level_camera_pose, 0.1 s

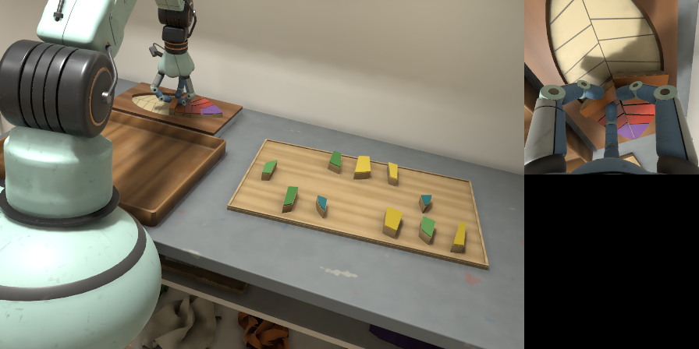R -181 554 1276, 0 99 11, 94 -4 35, 20, tips 0 -20 132, 14 8 132, -15 8 133. Base. Camera 600, 5 51 86, 100 -10 0
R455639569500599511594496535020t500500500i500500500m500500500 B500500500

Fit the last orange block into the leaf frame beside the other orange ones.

R455639569500599516594495535005t500503498i500501500m502497498
